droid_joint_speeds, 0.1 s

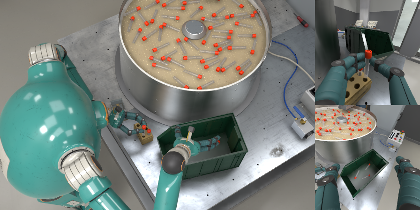R joints 36 69 12 134 -99 74 -84, 459 -227 1106, 65 50 -57, 68 -71 15, 126, tips 0 -75 146, 12 74 147, -12 74 147. L joints 22 44 -69 125 113 37 3, 337 -1 822, 75 -66 -10, -65 -75 6, 8, tips 0 12 145, 12 -13 147, -12 -12 146. Torso joints 455. Base. Camera 13 -798 2522, 22 45 -87, 93 -37 4

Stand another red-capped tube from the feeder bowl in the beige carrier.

[0.00, 0.00, 0.00, 0.00, 0.00, 0.00, 0.00, 0.00, 0.000, 0.000, 0.000, 0.000, 0.000, 0.000, 0.000, 0.000, 0.000, 0.00, 0.00, 0.00, 0.00, 0.00, 0.00, 0.00, 1.00, 0.000, 0.000, 0.000, 0.000, 0.000, 0.000, 0.000, 0.000, 0.000, 0.000, 0.000, 0.000, 0.00]
